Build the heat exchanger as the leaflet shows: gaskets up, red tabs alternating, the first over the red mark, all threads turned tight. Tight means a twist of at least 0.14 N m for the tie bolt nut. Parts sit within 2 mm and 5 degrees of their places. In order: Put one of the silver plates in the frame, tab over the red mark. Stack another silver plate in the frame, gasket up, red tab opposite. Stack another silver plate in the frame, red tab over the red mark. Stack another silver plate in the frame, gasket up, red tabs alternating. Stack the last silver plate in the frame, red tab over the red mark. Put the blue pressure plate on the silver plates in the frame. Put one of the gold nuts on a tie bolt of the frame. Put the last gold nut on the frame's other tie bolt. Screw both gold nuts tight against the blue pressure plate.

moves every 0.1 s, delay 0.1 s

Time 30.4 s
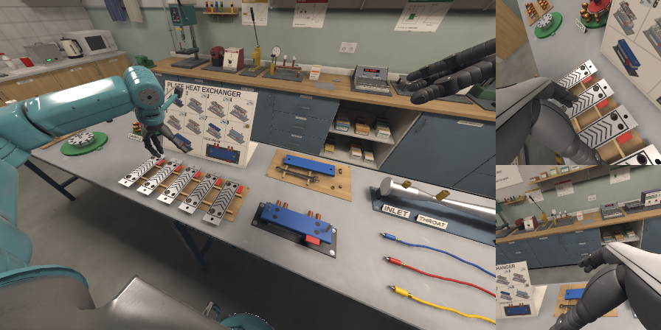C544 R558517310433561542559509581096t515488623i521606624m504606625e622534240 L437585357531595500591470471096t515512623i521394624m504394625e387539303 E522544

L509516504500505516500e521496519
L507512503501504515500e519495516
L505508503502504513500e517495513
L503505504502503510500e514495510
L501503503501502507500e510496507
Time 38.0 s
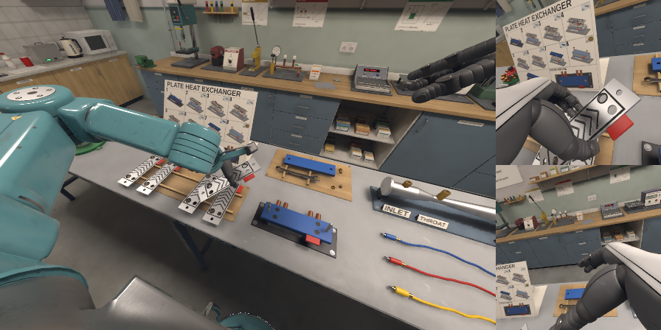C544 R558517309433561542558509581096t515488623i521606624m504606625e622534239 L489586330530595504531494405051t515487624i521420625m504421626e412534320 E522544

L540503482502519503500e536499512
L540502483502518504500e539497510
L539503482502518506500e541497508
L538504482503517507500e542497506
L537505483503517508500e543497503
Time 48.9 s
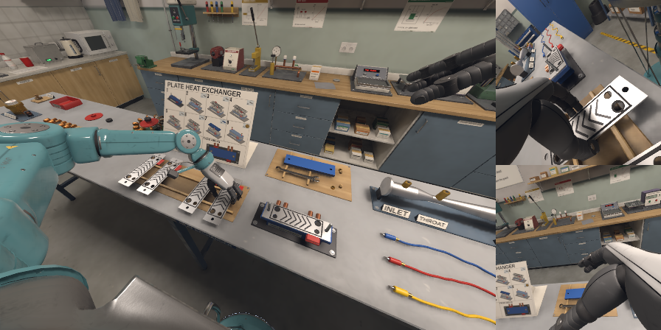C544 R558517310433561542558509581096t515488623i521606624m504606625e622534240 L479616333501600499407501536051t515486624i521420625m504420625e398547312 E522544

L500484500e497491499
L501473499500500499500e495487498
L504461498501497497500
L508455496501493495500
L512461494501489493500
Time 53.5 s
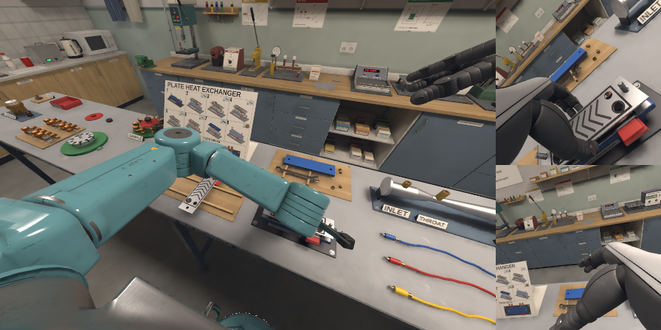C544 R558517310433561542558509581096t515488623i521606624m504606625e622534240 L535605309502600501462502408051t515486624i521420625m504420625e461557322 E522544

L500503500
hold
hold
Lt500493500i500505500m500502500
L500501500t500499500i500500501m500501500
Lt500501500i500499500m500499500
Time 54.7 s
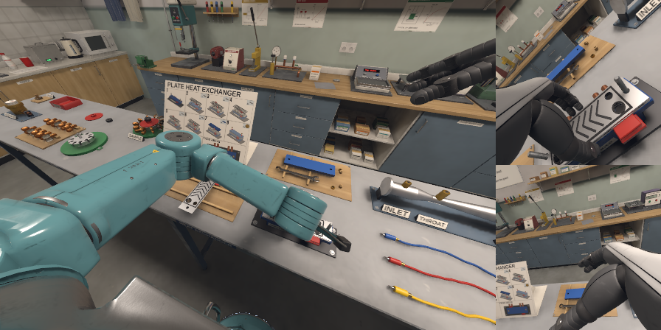C544 R558517310433561542558509581096t515488623i521606624m504606625e622534240 L535607309502600501462502408061t515491624i521416626m504415625e460558322 E522544

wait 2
L500501500
L500494500
L499482500
L494468504500497498500
L485460510501493495500e486479508
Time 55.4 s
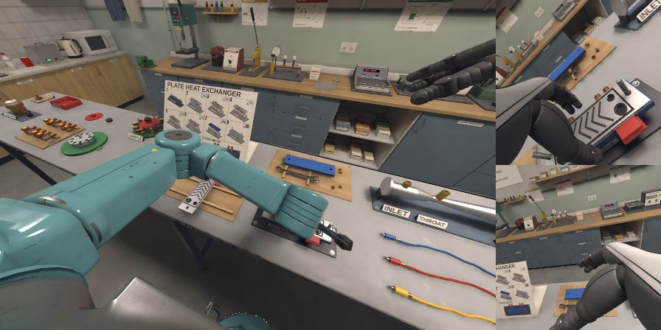C544 R558517310433561542558509581096t515488623i521606624m504606625e622534239 L535604309502600501462502408070t515496624i521411626m504411625e460557322 E522544

L476465515501489492500e476473510
L469479519502487490500e466482508
L465491521502485490500e460496505
L463496522502484490500e458504501
L462498523502483490500e457505498
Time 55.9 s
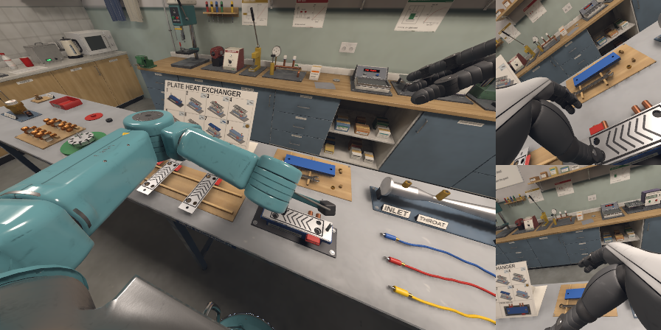C544 R558517309433561542558509581096t515488623i521606624m504606625e622534240 L522590317516599505481508402070t515496624i521411626m504411625e446548326 E522544

L459498523502483491500e455504495
L456498524501482492500e456502492
L453499524501481494500e455500490
L451499525501481496500e456498487
L450499525501482497500e457497484
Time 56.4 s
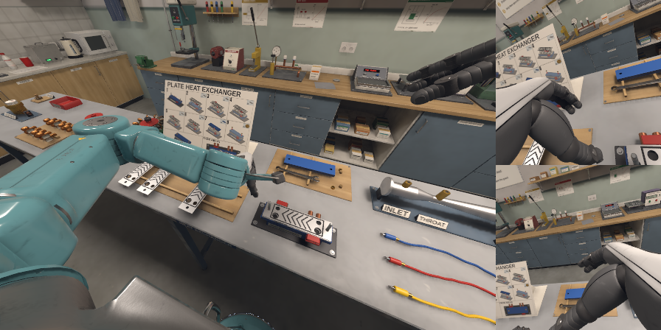C544 R558517309433561542558509581096t515488623i521606624m504606625e622534239 L501589330528595515515511402070t515496624i521411626m504411625e422550323 E522544

L450500524500482498500e459496483
L450500524500482499500e463493482
L449501523499482501500
L448501523498482501500
L448503522497481502500
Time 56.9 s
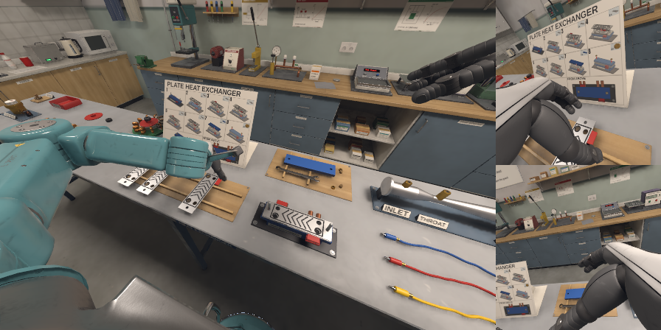C544 R558517309433561542558509581096t515488623i521606624m504606625e622534240 L474588343525594524546510412070t515496624i521411626m504411625e401547314 E522544

L448504521496481502500
L449505519495482503500
L449506517493483504500
L450508515492483504500
L451509514491483504500e490493490
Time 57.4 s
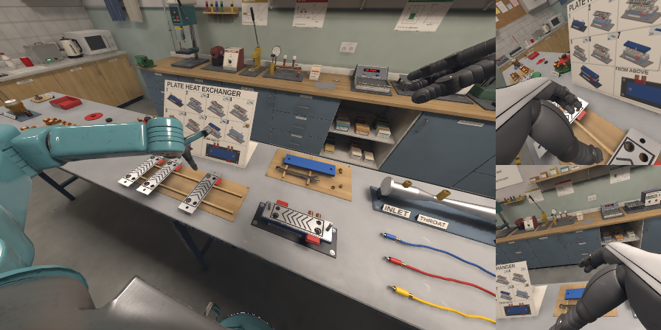C544 R558517309433561542558509581096t515488623i521606624m504606625e622534240 L446591354513597522572506431070t515496624i521411626m504411625e388544304 E522544

L452510513490484505500
L453509512489484505500
L458514510490486504500
L465519509492488504500
L476522506494492503500
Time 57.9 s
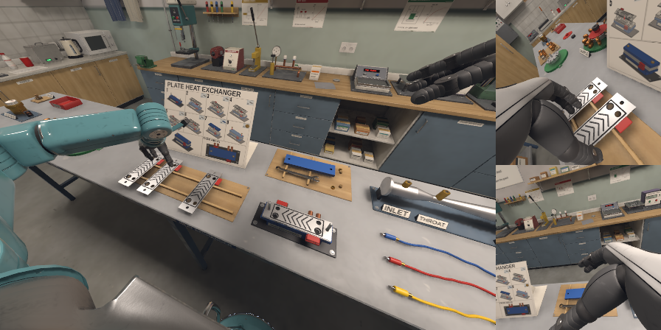C544 R558517309433561542558509581096t515488623i521606624m504606625e622534240 L421597360502600506589501454070t515496624i521411626m504411625e385543300 E522544

L488520503
L497514501
hold
hold
L500500500
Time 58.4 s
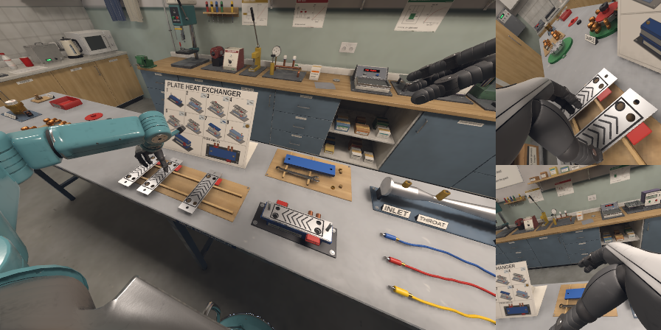C544 R558517309433561542559509581096t515488623i521606624m504606625e622534240 L414605362499600500592501461070t515496624i521411626m504411625e386545301 E522544

hold
L500502500
L500505500
L501510500500499500500
L501514499
L500516499
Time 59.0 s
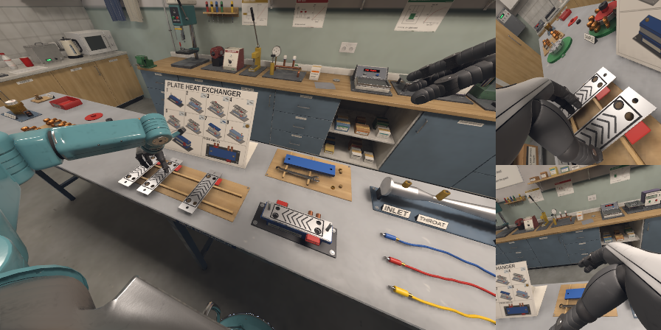C544 R558517309433561542558509581096t515488623i521606624m504606625e622534240 L414607362499600500592501461070t515496624i521411626m504411625e386546301 E522544

L500516499
L501514499
L501510500
L500506500
hold
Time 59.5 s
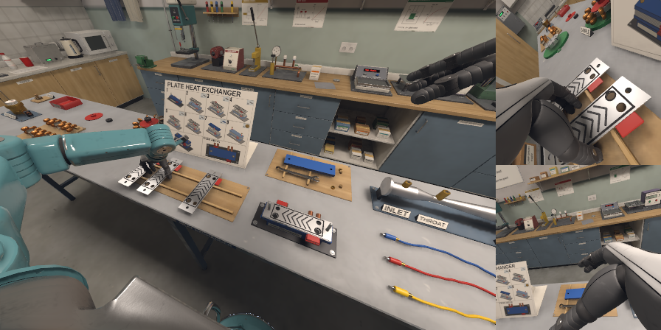C544 R558517309433561542558509581096t515488623i521606624m504606625e622534240 L414615361499600500592501461070t515496624i521411626m504411625e387548302 E522544

hold
hold
Lt500494500i500504500m500506500
Lt500489500i500510500m500511500
L500500501t500488500i500511500m500512500
Lt500496500i500505500m500505500
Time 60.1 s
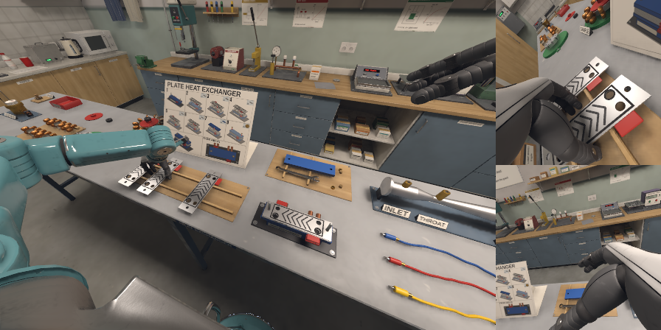C544 R558517309433561542558509581096t515488623i521606624m504606625e622534240 L414615361499600500592501461061t515491624i521415626m504416625e387548302 E522544

Lt500501500m501500500
Lt501496500i500502500m500501500
Lt501489499i500506499m500503499
Lt501485498i500508498m500505499
Li500508499
Lt501486498i499510499m500506499
L500498500
L500494500
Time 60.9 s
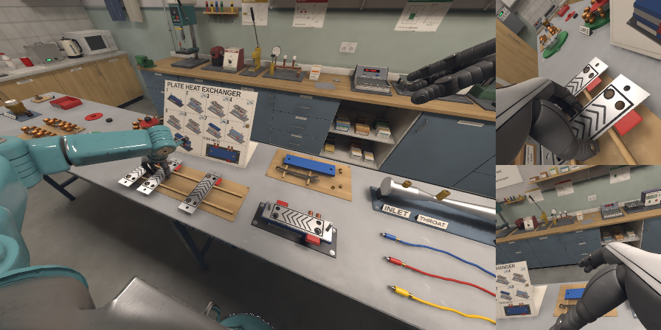C544 R558517309433561542558509581096t515488623i521606624m504606625e622534240 L414615361499600500592501461051t515487624i521420625m504420625e388548302 E522544

L501484500501500500500
L502473499501501500500
L510461497502503499500
L519456495504506498500
L532462492507511497500e498489499
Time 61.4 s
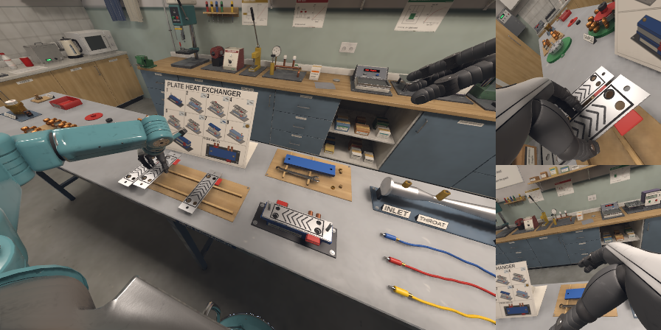C544 R558517309433561542558509581096t515488623i521606624m504606625e622534240 L416605361499600502591501460051t515487624i521421625m504421625e386545301 E522544

L541473489509514497500e501492502
L546482488509516497500
L547487488509516496500t500486498i500509499
L549489486509517496500
L550491484508517497500
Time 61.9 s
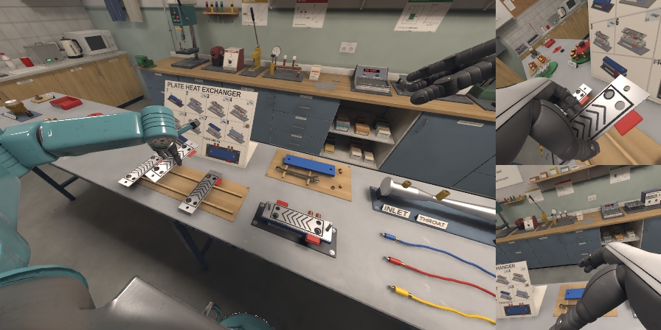C544 R558517310433561542558509581096t515488623i521606624m504606625e622534240 L437591356507598517579505439051t515487624i521421625m504421625e387543302 E522544

L551493483506517497500
L551494482505518497500e521502518
L551495480504518498500
L551496479503518499500
L551498479501518499500
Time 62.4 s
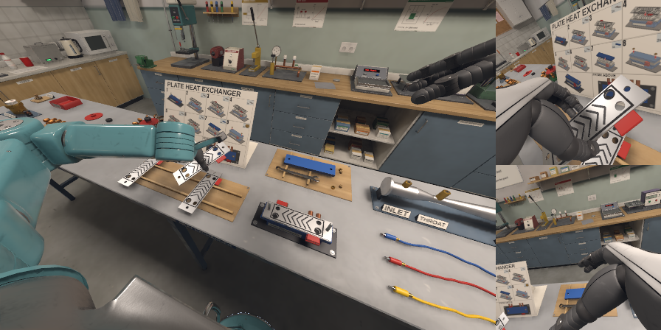C544 R558517309433561542559509581096t515488623i521606624m504606625e622534240 L464586347519595524556510418051t515487624i521421625m504421625e397545311 E522544

L550499478500519500500
L550500477500519501500e536504518
L550501476500518501500e540502517
L549502476499518502500e542502515
L548503477499519504500e543502513
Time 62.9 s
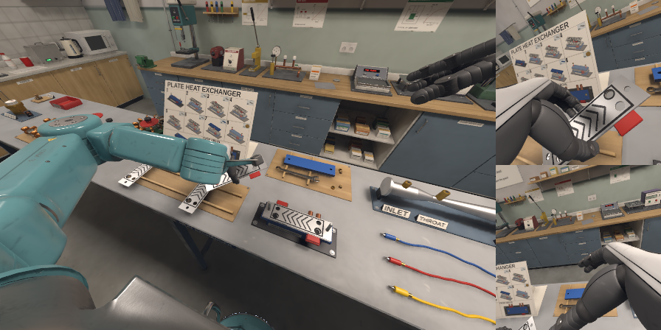C544 R558517310433561542559509581096t515488623i521606624m504606625e622534240 L491587335525595518526512404051t515487624i521421625m504421625e416548321 E522544

L547503477499519505500e544501510
L545504477498518506500e544499507
L542504477498517508500
L539505478498517509500
L537506479498517510500
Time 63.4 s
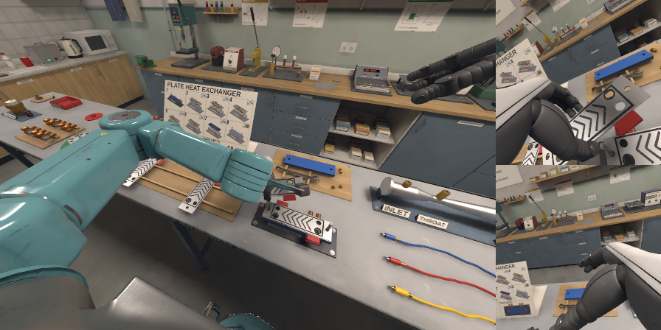C544 R558517309433561542559509581096t515488623i521606624m504606625e622534240 L515589322518598508492510401051t515487624i521421625m504421625e439548326 E522544

L536507479498516510500
L532507481498514509500t499486499i500509499e536495496
L527508484498512507500e529495495
L517510490499508504500
L508513495500504502500
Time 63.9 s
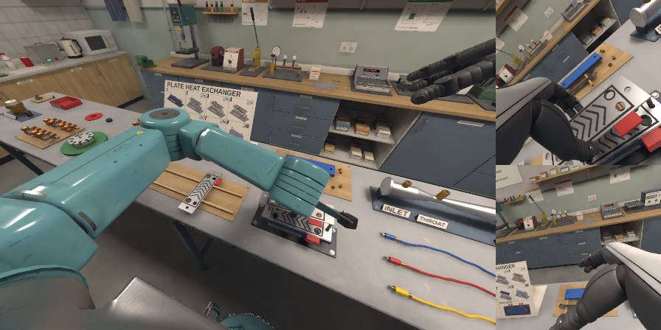C544 R558517309433561542559509581096t515488623i521606624m504606625e622534240 L532592311502600502464503407051t514487624i521421625m504421625e459547325 E522544

L502509499
L500503500
Lt502485498
hold
L500500500
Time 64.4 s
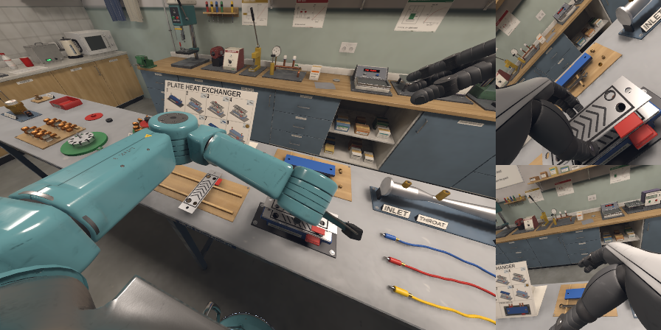C544 R558517310433561542558509581096t515488623i521606624m504606625e622534240 L534596310500600502461502408051t513487624i521421625m504421625e461548324 E522544

L500502500499499500500
L500504499499498500500
L500505499499498499500
L500507499
L500509500
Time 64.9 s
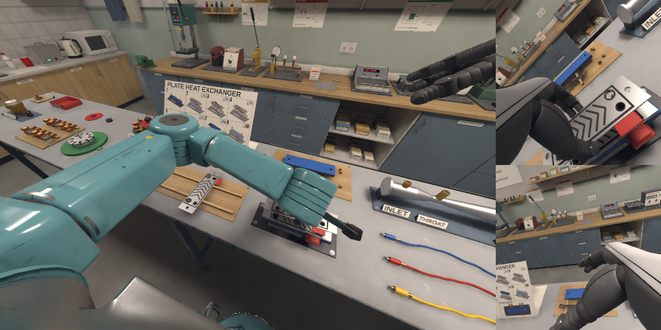C544 R558517310433561542558509581096t515488623i521606624m504606625e622534240 L534598310501600501463501407051t514487624i521421625m504421625e461549324 E522544

L500510500
L500512500
L500514500
L500513500
L500509500
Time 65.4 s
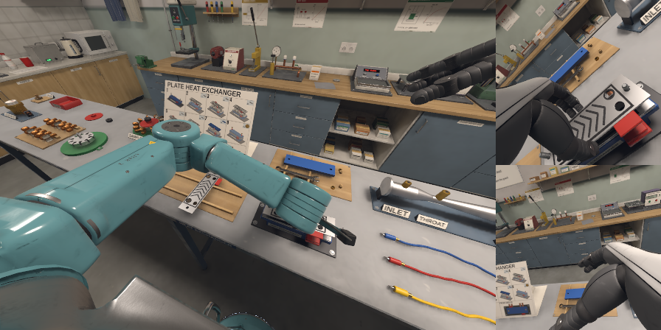C544 R558517310433561542558509581096t515488623i521606624m504606625e622534240 L534604310501600500463501407051t514487624i521421625m504421625e461553323 E522544

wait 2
L500500500
hold
Lt501489499i500507499m500504499
L500500500t500496500i500502500m500502500
L500501500t500501500i500499500m500499500
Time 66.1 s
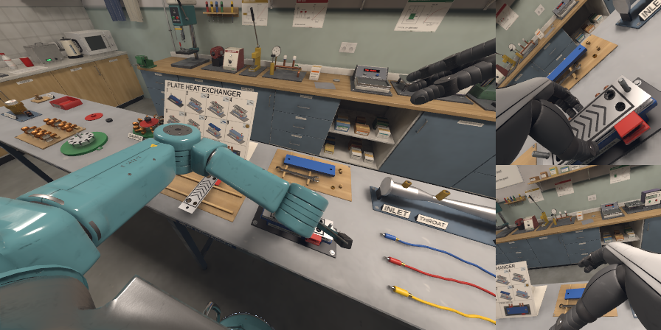C544 R558517310433561542558509581096t515488623i521606624m504606625e622534240 L534606310501600500463501407051t514487624i521421625m504421625e461555323 E522544

Lt500501500i500499500
Lt500502500i500498500m500498500
Lt500502500i500498500m500497500
Lt500505500i500494500m500494500
Lt501507500i500492500m500492500
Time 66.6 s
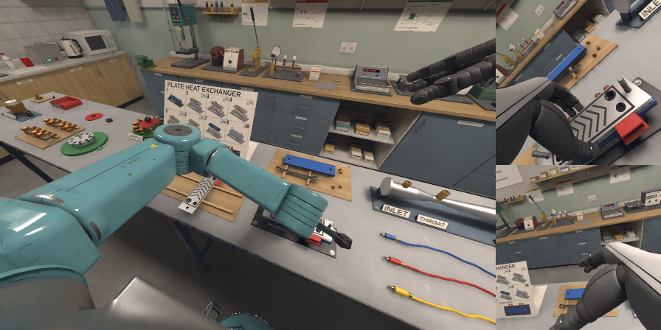C544 R558517310433561542558509581096t515488623i521606624m504606625e622534240 L534606310501600500463501407056t514490624i521419625m504418625e461555323 E522544

Lt501505500
hold
hold
hold
L500499500
L500488500
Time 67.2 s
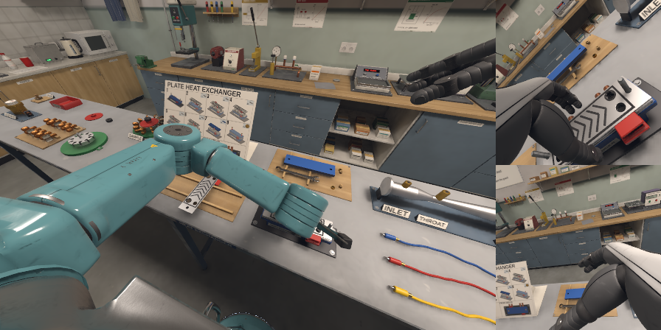C544 R558517310433561542558509581096t515488623i521606624m504606625e622534240 L534606310501600500463501407070t515496624i521411626m504411625e461555323 E522544

L498475501500501500500e498484504
L491465504500505497500e483479508
L483463507500509493500e464480510
L476474510500513490500
L473488512501515489500
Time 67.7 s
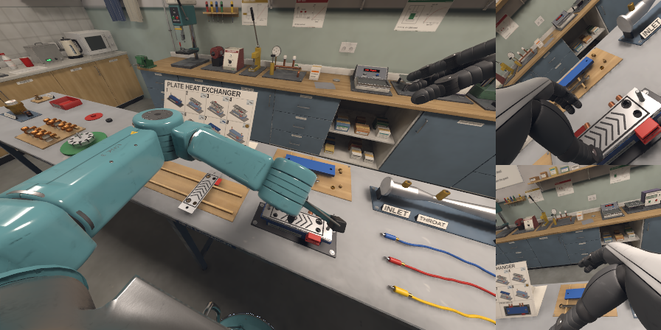C544 R558517309433561542558509581096t515488623i521606624m504606625e622534240 L530592312508600500455504411070t515496624i521411625m504411625e453547326 E522544

L471496512501516489500
L471497512501516489500
L470498512502517490500
L469499513503517491500
L468498513504518493500e440490472
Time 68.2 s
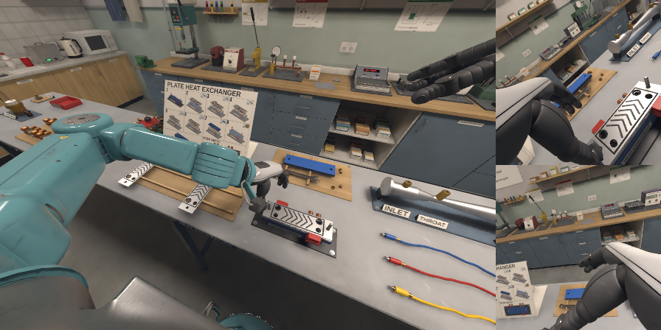C544 R558517309433561542558509581096t515488623i521606624m504606625e622534240 L515589318527596498432517429070t515496624i521411625m504411625e418548322 E522544

L468498513505518495500e448486471
L468499514506518496500e457485471
L468499514507518497500e465486472
L469499513508517498500e473488475
L470500512509517500500e478492478
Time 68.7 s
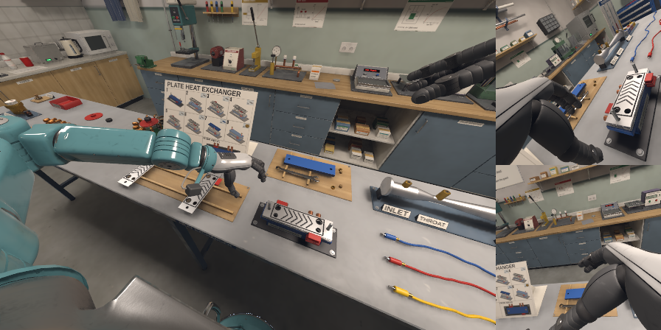C544 R558517309433561542558509581096t515488623i521606624m504606625e622534240 L498589325533594498415529456070t515496624i521411625m504411625e392542307 E522544

L471501513509517501500e484496482
L472501513508517502500e488497486
L471502513507517503500
L471504512506518505500
L471505512505519506500
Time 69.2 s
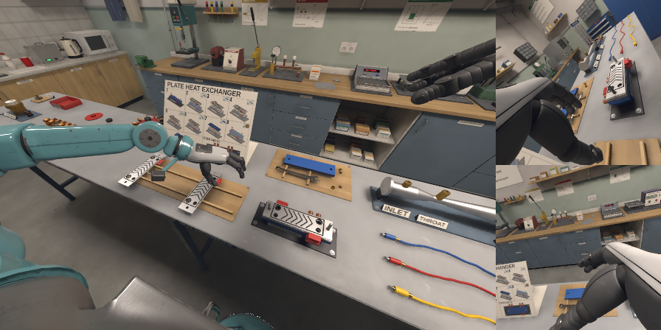C544 R558517309433561542558509581096t515488623i521606624m504606625e622534240 L483589332530595503406530487070t515496624i521411625m504411625e383539298 E522544

L471507512504519507500
L473508512503518509500
L474509512502517510500
L475509512501516511500
L475510512501516512500
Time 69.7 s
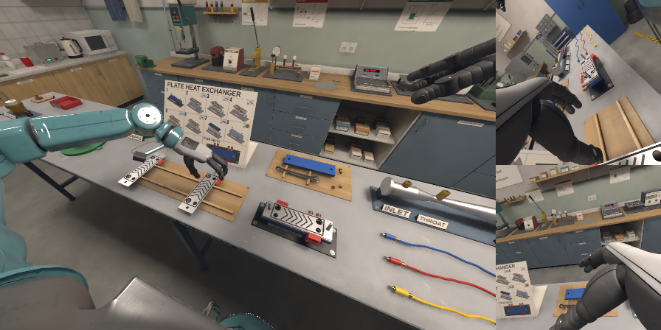C544 R558517309433561542559509581096t515488623i521606624m504606625e622534240 L467594338517599500403516520070t515496624i521411625m504411625e384540299 E522544

L478515510501514511500
L482521508501512509500
L488523505500508506500
L495520503e506501506
L499513500500501502500
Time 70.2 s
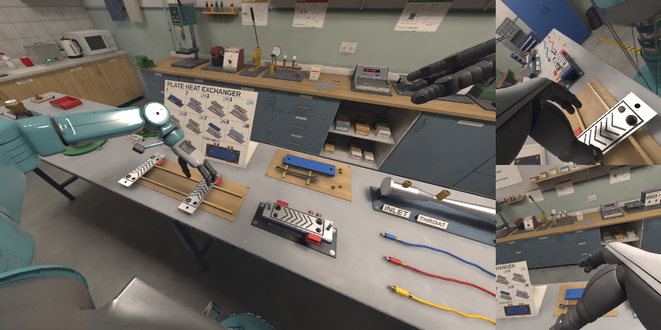C544 R558517309433561542559509581096t515488623i521606624m504606625e622534240 L458603343502600499408502540070t515496624i521411625m504411625e389541305 E522544

hold
hold
hold
L500503501
L500508501
L500512500
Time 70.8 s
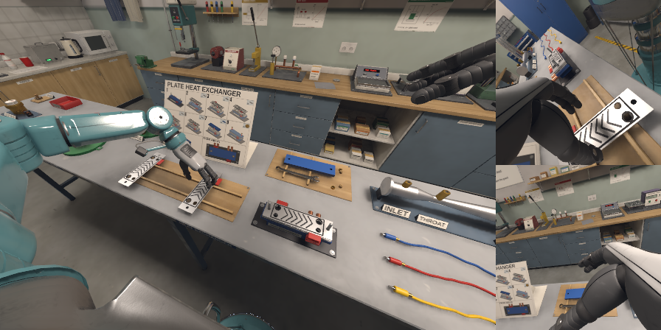C544 R558517309433561542558509581096t515488623i521606624m504606625e622534240 L458605343500600499409501541070t515496624i521411625m504411625e390541306 E522544

L500515500500500499500
L501516500501500499500
L501516500
L501513500
L501509500
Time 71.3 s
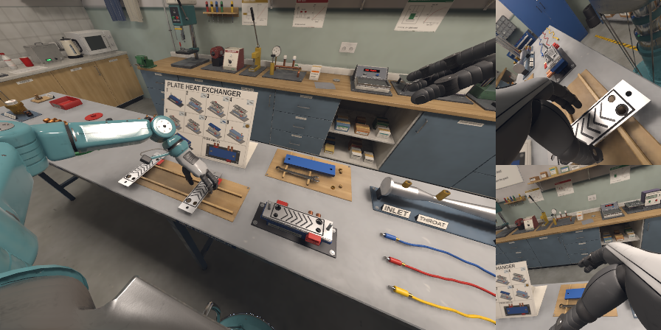C544 R558517309433561542558509581096t515488623i521606624m504606625e622534240 L458613343501600500409501541070t515496624i521411625m504411625e391544307 E522544

L500504500
hold
hold
hold
L500500499t500494500i500505500m500506500
L501500499t500489500i500511500m500511500
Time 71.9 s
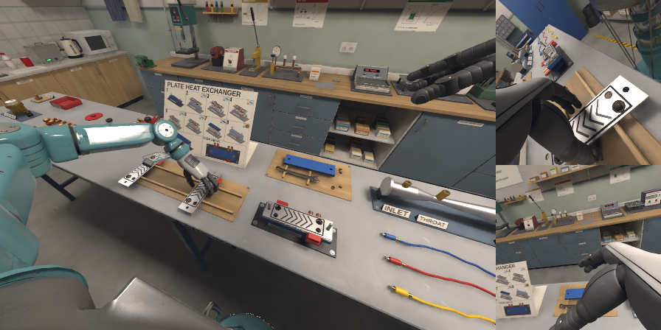C544 R558517309433561542558509581096t515488623i521606624m504606625e622534240 L458615343501600500409501541070t515496624i521411625m504411625e392544307 E522544

Lt500488500i500512500m500512500
Lt500498500i500501500m500501500
Lt500495500i500501500m500499500
Lt501489499i499504499m501501499
Lt501487498i499507499
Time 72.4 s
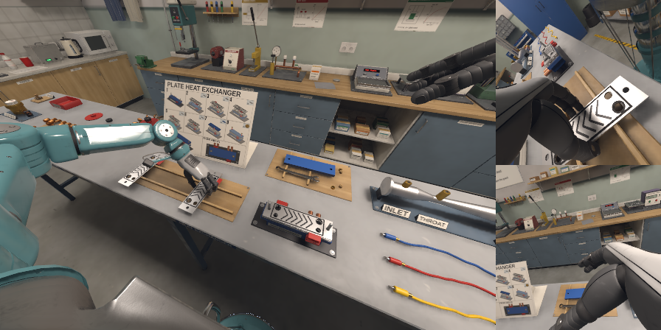C544 R558517309433561542558509581096t515488623i521606624m504606625e622534240 L458615343501600500409501541055t515488625i521419626m504418625e392544307 E522544

Lt501486498i499510499m500506499
Li500511499m500507499
hold
L500498500
L500494500
L500484500
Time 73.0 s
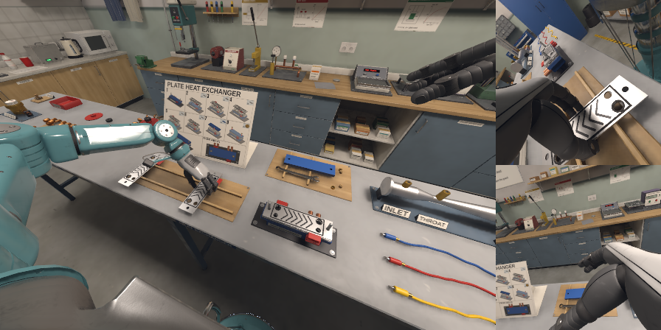C544 R558517309433561542558509581096t515488623i521606624m504606625e622534240 L458615343501600500409501541051t515486624i521420625m504420625e392544307 E522544

L501473499500499499500
L506460497499496498500
L511454495499493495500
L518461492499489492500
L523474490499486490500
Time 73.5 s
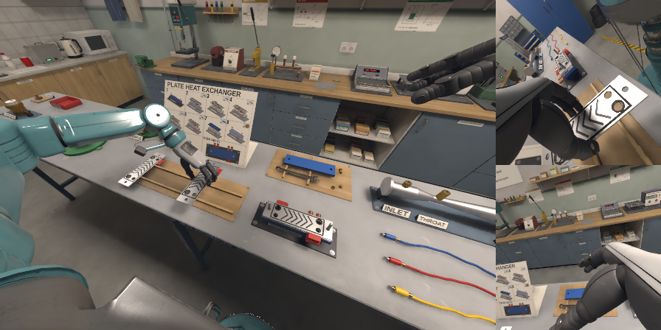C544 R558517309433561542558509581096t515488623i521606624m504606625e622534240 L461599341505600500407505536051t515486624i521420625m504420625e388541304 E522544

L525483488499484490500
L526487488499484490500
L526489488499483491500
L527491488498483492500
L529492487496482493500e499496499
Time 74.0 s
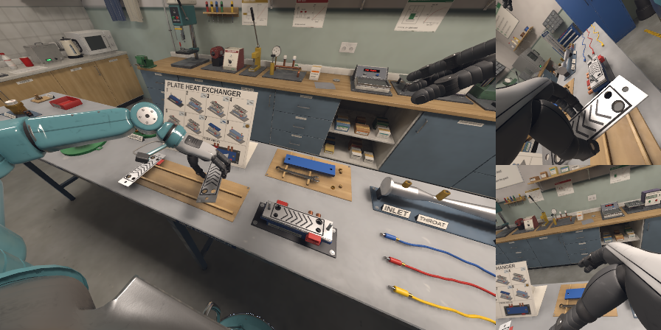C544 R558517309433561542558509581096t515488623i521606624m504606625e622534240 L474589336521598502403521508051t515486624i521420625m504420625e383540298 E522544

L530494486495482494500e502495503
L531495486494482495500
L531497486493483497500
L531497487492483498500
L531498487492482499500
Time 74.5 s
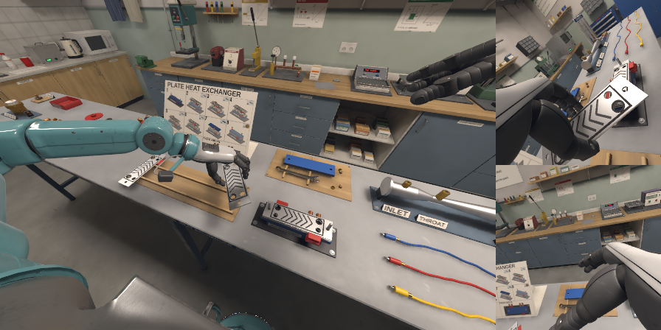C544 R558517310433561542558509581096t515488623i521606624m504606625e622534240 L490587329529596502408529475051t515486624i521420625m504420625e386538301 E522544

L531500487492482500500
L531500488493481501500
L532501489494481502500
L532502488494481503500e546507529
L532503487495482504500e555504528
